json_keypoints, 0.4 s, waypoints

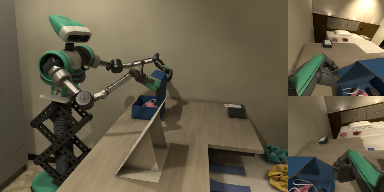R 648 -18 1033, 10 72 -69, 99 -15 -1, 1, tips 15 37 125, 21 53 126, 4 53 126, -13 52 122, -28 52 110. L 664 362 1029, 2 -72 -70, -100 -2 -1, 0, tips 15 -40 124, 21 -52 125, 4 -52 126, -13 -52 122, -28 -50 109. Base. Camera 873 -1716 1462, -17 95 -27, 98 19 3
{"right": {"points": [635.8, -104.2, 1115.6, 637.8, -16.8, 1032.8, 658.3, -19.9, 1032.5], "thumb": [15.0, 37.1, 124.5], "index": [21.2, 52.8, 126.0], "middle": [3.8, 52.7, 125.6], "ring": [-12.5, 51.8, 121.5], "little": [-27.7, 52.1, 109.6]}, "left": {"points": [661.3, 447.7, 1112.3, 654.1, 361.5, 1028.6, 674.1, 361.9, 1028.8], "thumb": [15.2, -39.6, 124.0], "index": [21.4, -51.7, 124.6], "middle": [4.4, -52.2, 125.5], "ring": [-13.0, -52.1, 122.1], "little": [-28.0, -49.8, 109.5]}, "base": [0.0, 0.0, 0.000]}

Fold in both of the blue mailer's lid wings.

{"right": {"points": [625.1, -102.5, 1114.3, 634.4, -14.7, 1032.4, 653.9, -19.2, 1032.2], "thumb": [19.7, 72.3, 106.3], "index": [19.1, 33.7, 115.7], "middle": [4.8, 43.6, 120.1], "ring": [-11.8, 44.0, 119.1], "little": [-27.6, 48.8, 109.5]}, "left": {"points": [648.2, 447.9, 1111.2, 649.1, 360.0, 1028.9, 669.0, 362.3, 1029.1], "thumb": [20.1, -73.6, 105.4], "index": [19.8, -35.3, 116.4], "middle": [4.6, -41.8, 120.2], "ring": [-12.0, -45.7, 119.6], "little": [-27.9, -49.6, 109.4]}}
